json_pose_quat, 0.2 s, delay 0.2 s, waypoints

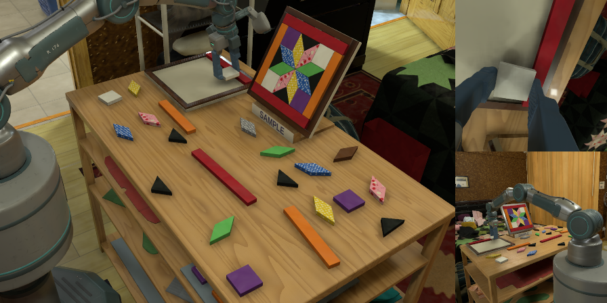R 829 -92 57, 22 -6 -97, 94 -25 23, 54. Base. Camera -303 -1046 840, 60 52 -61, 66 -75 2
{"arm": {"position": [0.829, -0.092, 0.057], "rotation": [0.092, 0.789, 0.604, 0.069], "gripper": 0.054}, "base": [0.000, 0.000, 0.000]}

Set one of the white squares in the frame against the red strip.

{"arm": {"position": [0.827, -0.092, 0.043], "rotation": [0.089, 0.791, 0.601, 0.069], "gripper": 0.050}}
